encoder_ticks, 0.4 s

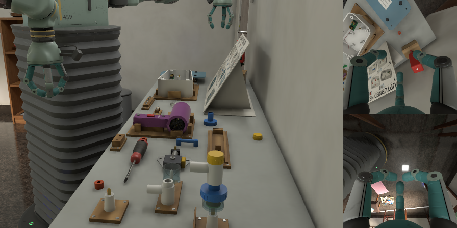R joints 107 56 -122 123 -115 83 -58, 404 -280 149, 0 0 -100, 16 -99 0, 13, tips 0 -15 133, 13 7 132, -13 8 133. L joints 88 102 -69 81 -146 141 40, 230 700 293, 0 -2 -100, -43 90 -2, 66, tips 0 41 146, 36 -21 146, -35 -20 146. Torso joints 405. Base. Camera 1286 -687 396, -67 67 -31, 70 71 1
3266,2683,665,3446,735,2995,1386,13,0,-15,133,13,7,132,-13,8,133,3045,3207,1266,2967,388,3649,2502,66,0,41,146,36,-21,146,-35,-20,146,405,0,0,2048

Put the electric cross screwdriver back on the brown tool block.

done
